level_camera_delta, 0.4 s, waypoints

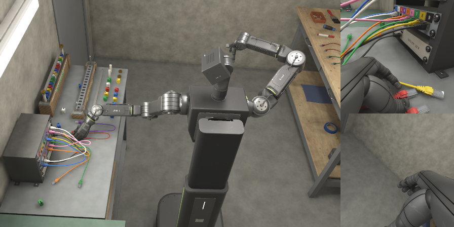R 465 1234 1715, 0 100 0, -2 0 100, 81, tips 13 -10 103, 18 89 104, 3 90 105, -11 90 102, -24 88 86. L -423 1572 1328, -68 73 3, 4 0 100, 10, tips 13 -23 104, 13 -55 106, 6 -37 62, -8 -34 56, -17 -33 50. Base. Camera 1588, 6 71 70, 100 -8 0

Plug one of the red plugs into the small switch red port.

R500500500500500500500 L497502500500500500498t500498500i500504500m500500500r500500500l500500500 B500500500
